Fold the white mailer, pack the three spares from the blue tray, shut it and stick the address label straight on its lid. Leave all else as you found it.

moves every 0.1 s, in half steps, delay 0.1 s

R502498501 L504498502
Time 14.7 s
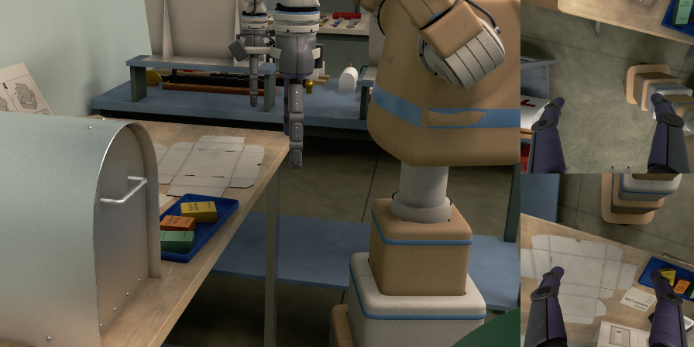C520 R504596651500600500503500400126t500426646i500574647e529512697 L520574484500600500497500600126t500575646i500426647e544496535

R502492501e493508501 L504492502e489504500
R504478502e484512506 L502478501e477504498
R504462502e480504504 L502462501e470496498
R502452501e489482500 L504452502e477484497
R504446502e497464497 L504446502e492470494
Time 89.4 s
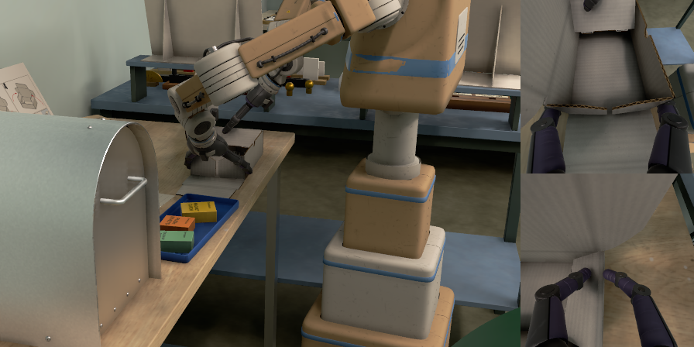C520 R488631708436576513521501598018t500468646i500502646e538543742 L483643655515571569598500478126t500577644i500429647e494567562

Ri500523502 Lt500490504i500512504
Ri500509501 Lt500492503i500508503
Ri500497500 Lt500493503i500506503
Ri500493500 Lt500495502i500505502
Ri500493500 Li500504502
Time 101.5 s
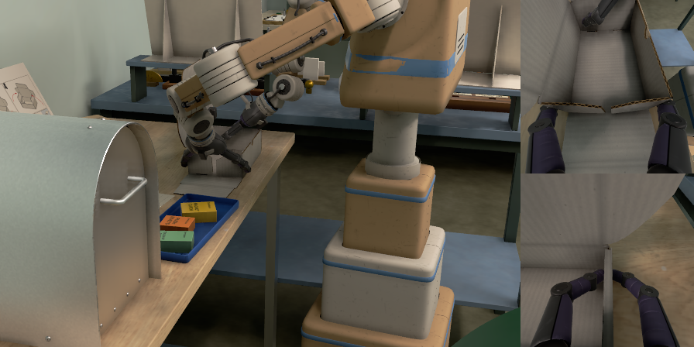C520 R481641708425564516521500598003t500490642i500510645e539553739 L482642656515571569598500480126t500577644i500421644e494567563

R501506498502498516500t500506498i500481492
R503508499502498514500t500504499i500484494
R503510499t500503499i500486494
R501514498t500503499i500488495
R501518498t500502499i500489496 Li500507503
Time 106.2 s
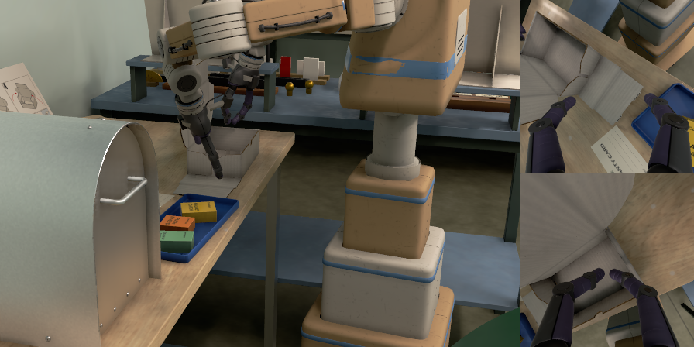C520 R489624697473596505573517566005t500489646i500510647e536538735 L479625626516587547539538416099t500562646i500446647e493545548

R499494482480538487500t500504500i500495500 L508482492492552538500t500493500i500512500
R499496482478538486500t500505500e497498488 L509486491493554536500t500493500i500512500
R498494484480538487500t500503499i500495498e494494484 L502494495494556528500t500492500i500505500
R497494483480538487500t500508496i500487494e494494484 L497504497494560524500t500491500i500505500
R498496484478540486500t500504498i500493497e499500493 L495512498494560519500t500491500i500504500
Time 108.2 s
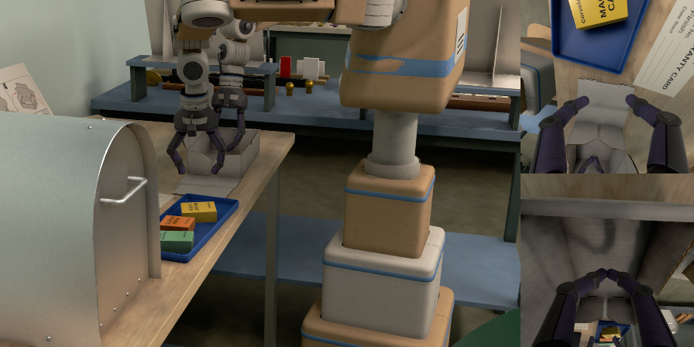C520 R487638685495596472598500482000t500492646i500506647e535551728 L475632621502599513400503498055t500536646i500465647e486534567

R502500501 L498502505491524509500
R502512501i500496498 L497504507489528510500
R504524502 L497502507487528510500
R504526502 L497502507486530511500
R504522500 L497502507488530512500
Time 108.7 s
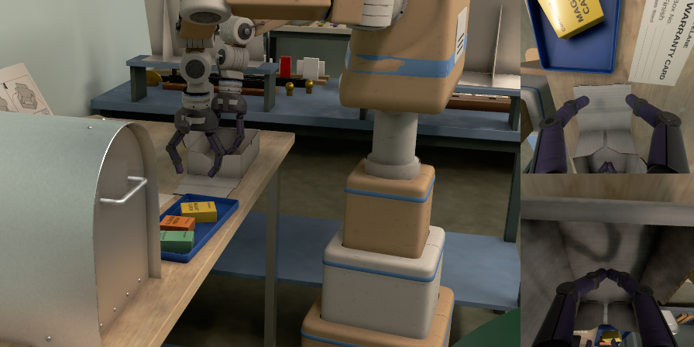C520 R486642685495596472598500482000t500492646i500506647e535553726 L473633622497600505402496520055t500536646i500465647e485533574

R504520500 L495502506489530510500
R505520502 L495504506489530510500e500494539
R506520501t500507497i500487495 L495504506489528510500
R508520501t500513494i500479490 L495504506486528511500
Rt500515493i500476488 L493504506486530511500
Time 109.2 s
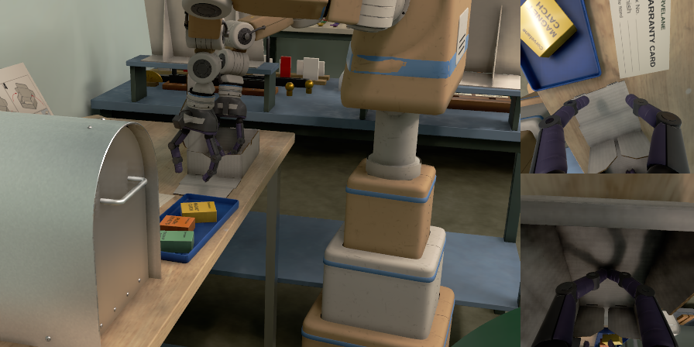C520 R486644685494596472598501482000t500493644i500506645e535555725 L471634624487599496413490548055t500536646i500465647e485532584

R508520501 L495504506489530510500e500514524
L495504506489530510500e500514520
L496508505489528510500e503510523
L498522504493516506500e502520516
L500536500e502530514
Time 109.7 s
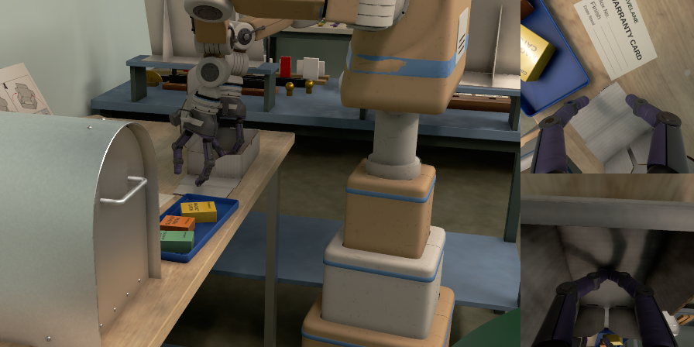C520 R486644685494596472598501482000t500494644i500505645e535555724 L469637625476597490430490570055t500536646i500465647e485534591

L502532501e502524510
L501520503501500503500
L502510505
L503500508
L505498513
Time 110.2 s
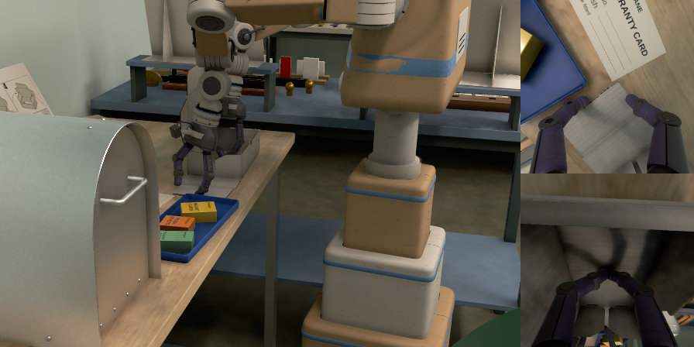C520 R486644685494596472598501482000t500494644i500505645e535555724 L469644625475596490430489571055t500536646i500464647e486540593

L502496516
L499496517
L497496516
L501490513503500499500i500504499
L504482511503500497500i500507499
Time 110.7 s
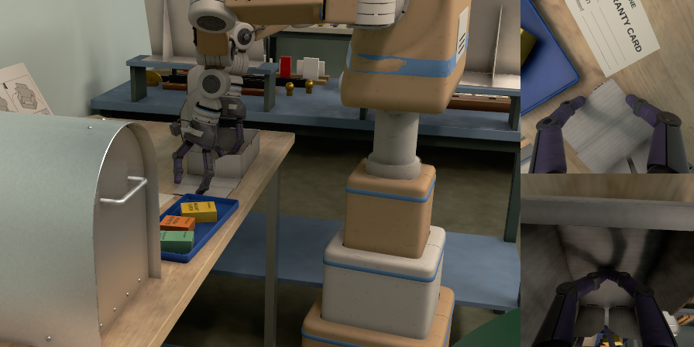C520 R486644685494596472598501482000t500494644i500505645e535555724 L468643628475596490430490571061t500536646i500459647e486540596

R508520501501500498500 L507472510507500494500i500509499
L508466512508500492500i500510499
L511466516507498494500i500511498
L513468521506498496500i500511498
L514470524i500512498
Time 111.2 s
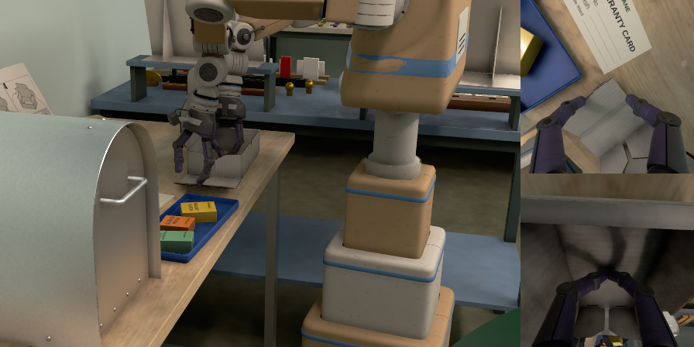C520 R486644685494596473598501482000t500494644i500505645e535555724 L469636629479597493431490571058t500536646i500461647e486535593

L514472528503498497500i500511499
L513478530i500511499
L511482529
L509486528i500508500
L506484531
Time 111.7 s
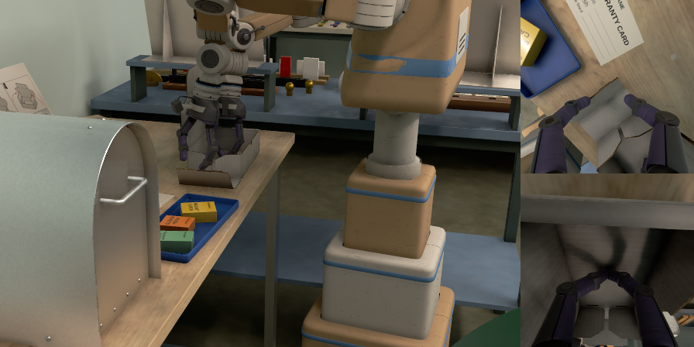C520 R486644685494596473598501482000t500494644i500505645e535555724 L471630634481598494430491571050t500534646i500468645e486531595

Rt500515494i500476488 L499484506t500502500i500505500
L495482482503496499500i500504500
L500492465505486494500i500496501
L509508460510476487500i500493501
L512516457513470482500
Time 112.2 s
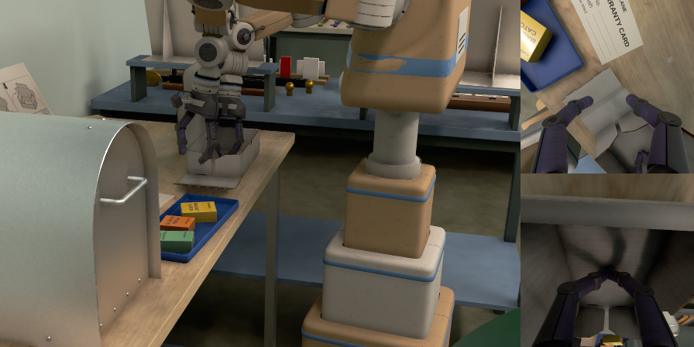C520 R486644685494596472598501482000t500495644i500505645e535555724 L471628632484599496425491566050t500537646i500470646e486529592

L512518457511468481500t500499500
L513518462510470483500
L511518465512470483500
L507518470513468486500
L500518476515468491500
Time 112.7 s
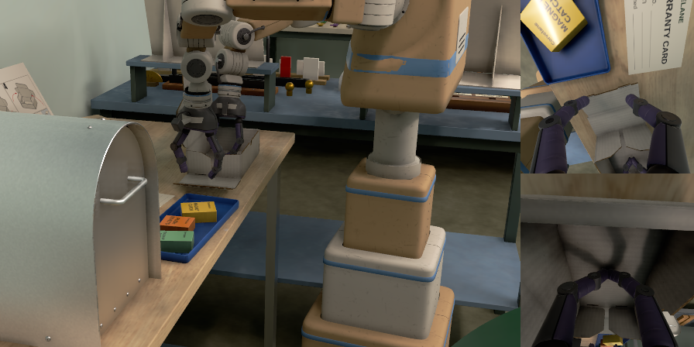C520 R486644685494596472598501482000t500495644i500505645e535555724 L474634622500600505408498540054t500536646i500465647e485535575

L498520479516470494500
L499518482516470494500
L500510489511480496500
hold
hold
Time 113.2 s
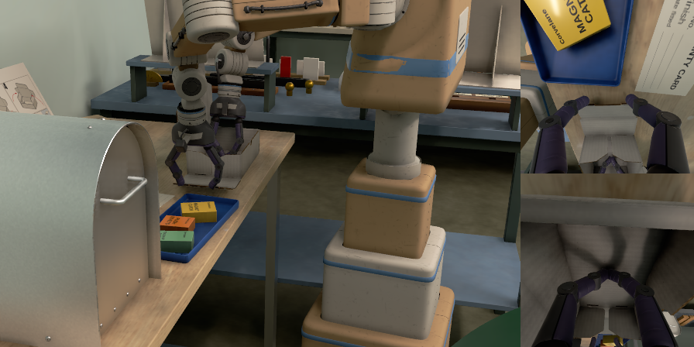C520 R486644685494596473598501482000t500495644i500505645e535555724 L474638617503598517402500518054t500536646i500465647e487540562

hold
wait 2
L501498503
hold
hold
R512520499 L502498501
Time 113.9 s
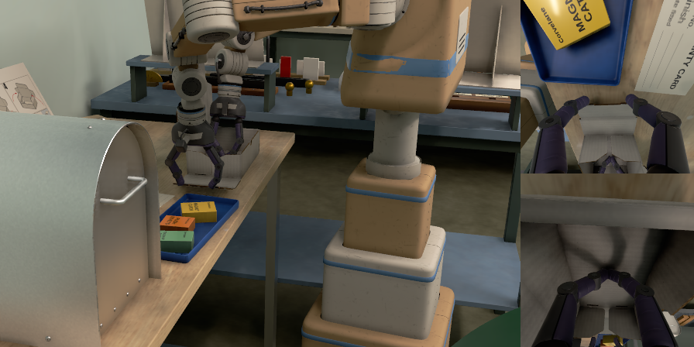C520 R486644685494596473598501482000t500495644i500505645e535555724 L474638618503598517402500518054t500536646i500465647e487540562

hold
hold
L501522503510502498500t500488500i500512500
L499542506517502497500
L500530509513500499500t500488500i500512500
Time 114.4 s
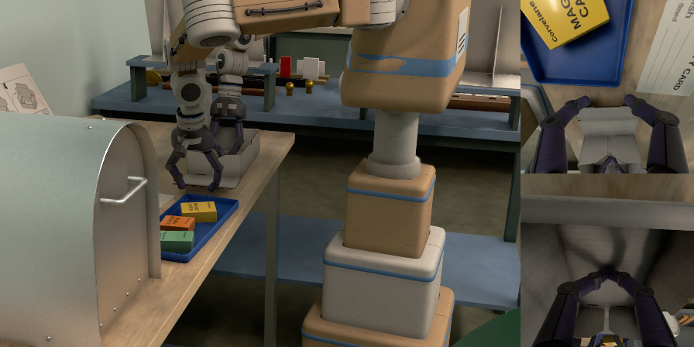C520 R486644685494596473598501482000t500495644i500505645e535555724 L474642618505598521402500519044t500530646i500470647e488542561

L502508514t500497499i500505499e498502505
L506486520t500488496i500517494e493490515
L507470523t500496499i500506498
L508460530t500488496i500518494
L510458537501508503500t500482493i500525489
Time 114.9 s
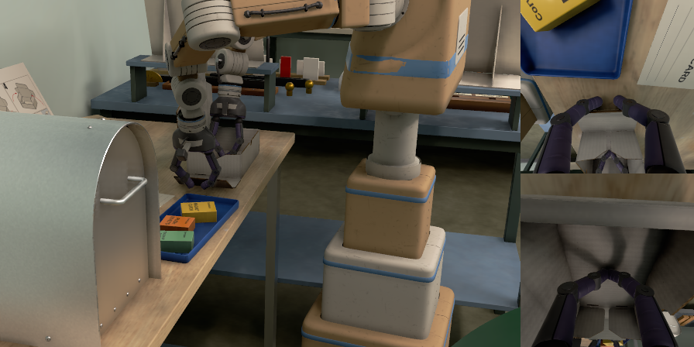C520 R486644685494596473598501482000t500495644i500505645e535555724 L475640623504597525402499519015t500517644i500486644e488543562

L509458539506542520500t500479491i500529485
L510458537511578540500t500488496i500515493
L512468532509596552500t500513506i500484507
L513478530506596555500t500514506
L511488520502562536500t500511504
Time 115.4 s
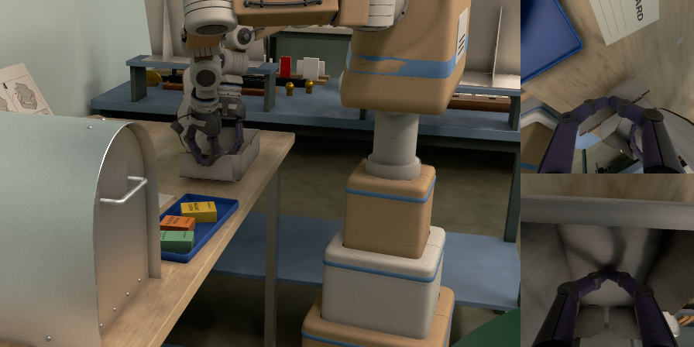C520 R486644685494596473598501482000t500495644i500505645e535555724 L476631632491594533433470568003t500512644i500493643e487537563

L505494509t500507501i500492502
Lt500504501
R502498501500500500500 L502498501500500500500t500504501
hold
hold
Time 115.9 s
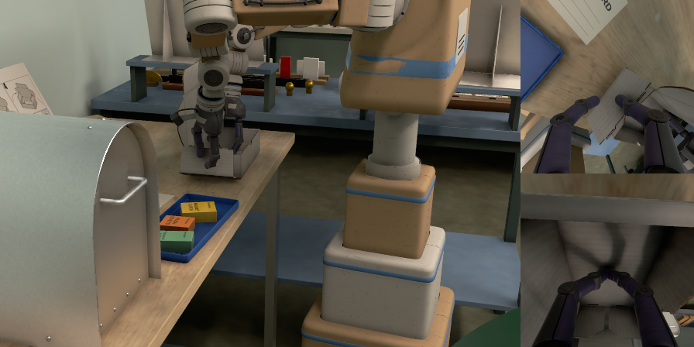C520 R485644685494596473598501482000t500495645i500505646e535555724 L477630634488593535450464579023t500521646i500481646e487537562

hold
Rt500515492 Lt500501500
Rt500516492i500475486
R510508502t500523486i500465476 L505496504499510506500t500499500
R516520503501500498500t500525484i500463473 L507496510498522514500
R518524504 L507496514498530519500t500499500
